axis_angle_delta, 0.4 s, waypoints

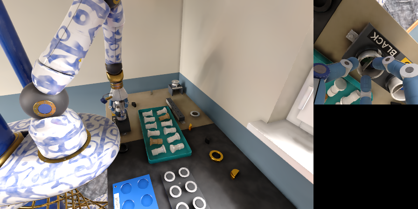R 215 279 885, -1 -4 -100, -33 94 -3, 26, tips 0 -21 147, 18 10 146, -18 11 147. Base. Camera 323 -417 1354, 10 84 -53, 99 -13 -3

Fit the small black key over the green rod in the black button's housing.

position: 0.0 0.0 0.4; gripper: 2.7; thumb: 0.0 -0.2 0.0; index: 0.2 0.1 0.0; middle: -0.2 0.1 0.0
base: 0.0 0.0 0.0
